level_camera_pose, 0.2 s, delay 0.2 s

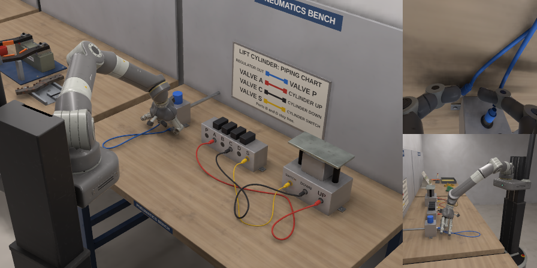R -141 1382 2179, 13 93 36, -77 -13 62, 25, tips 0 -26 158, 30 125 157, 0 22 159, -30 125 157. Base. Camera 1401, 0 54 84, 100 0 0
R465846795513593536423487562025t500500500i500500500m500500500r500500500 B500500500

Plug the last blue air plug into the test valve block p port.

R464843794514593533422490561030m500505505
